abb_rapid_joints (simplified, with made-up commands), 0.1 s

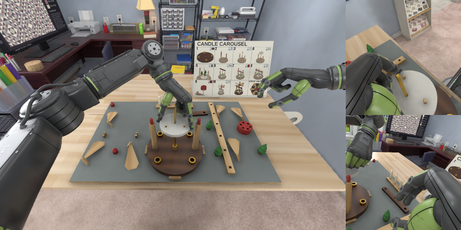R joints 68 74 -48 94 -50 65 159, 471 -285 239, -3 55 -84, 72 59 37, 27, tips 15 26 124, 24 68 125, 7 68 126, -10 40 66, -22 39 59. L joints 89 12 -76 60 127 -97 -44, 444 -10 167, -41 11 -91, 30 95 -2, 66, tips 15 9 124, 15 -100 126, 7 -45 63, -10 -42 56, -22 -42 51. Torso joints 425. Base. Head 0 42. Camera 107 -2 501, 74 0 -67, 0 -100 0
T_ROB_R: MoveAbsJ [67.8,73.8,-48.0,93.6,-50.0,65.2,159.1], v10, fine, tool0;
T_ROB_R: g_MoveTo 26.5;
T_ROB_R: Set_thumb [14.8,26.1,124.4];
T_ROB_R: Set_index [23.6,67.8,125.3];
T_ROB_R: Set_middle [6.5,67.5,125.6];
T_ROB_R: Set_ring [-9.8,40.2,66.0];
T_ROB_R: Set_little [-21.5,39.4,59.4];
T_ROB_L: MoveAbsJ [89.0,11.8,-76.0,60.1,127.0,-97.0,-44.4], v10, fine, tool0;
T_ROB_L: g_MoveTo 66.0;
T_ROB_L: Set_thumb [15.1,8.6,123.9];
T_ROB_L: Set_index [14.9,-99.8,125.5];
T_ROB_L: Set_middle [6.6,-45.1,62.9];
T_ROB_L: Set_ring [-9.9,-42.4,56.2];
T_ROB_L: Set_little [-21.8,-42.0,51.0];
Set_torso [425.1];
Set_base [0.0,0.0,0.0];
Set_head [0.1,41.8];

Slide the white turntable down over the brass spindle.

T_ROB_R: g_MoveTo 26.1;
T_ROB_R: Set_thumb [14.9,26.0,124.5];
T_ROB_R: Set_index [23.5,67.3,125.3];
T_ROB_R: Set_middle [6.5,67.6,125.6];
T_ROB_R: Set_ring [-9.8,40.1,65.2];
T_ROB_R: Set_little [-21.3,39.4,59.4];
T_ROB_L: MoveAbsJ [85.6,12.2,-76.5,61.0,124.7,-95.1,-46.2], v200, fine, tool0;
T_ROB_L: g_MoveTo 50.9;
T_ROB_L: Set_thumb [14.1,-13.4,126.9];
T_ROB_L: Set_index [15.3,-77.5,128.4];
T_ROB_L: Set_ring [-10.0,-42.6,56.1];
T_ROB_L: Set_little [-21.4,-42.0,50.9];
Set_base [-0.1,0.2,0.0];
